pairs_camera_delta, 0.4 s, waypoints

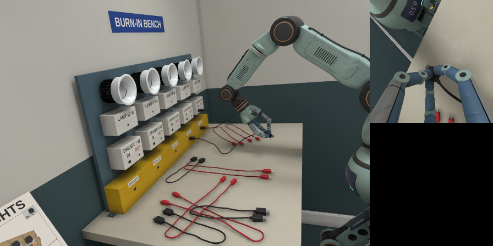R 368 45 1196, 67 74 -5, -62 60 50, 8, tips 0 -6 143, 15 5 145, -15 5 145. Base. Camera 1298, -13 -95 -27

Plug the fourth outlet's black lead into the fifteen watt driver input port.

position x=-42 y=-21 z=+14 rotation rx=+7.1 ry=+19.6 rz=+20.9 grip=+1 thumb thumb_x=+0 thumb_y=+7 thumb_z=-4 index index_x=-32 index_y=-9 index_z=-23 middle middle_x=+33 middle_y=-9 middle_z=-23
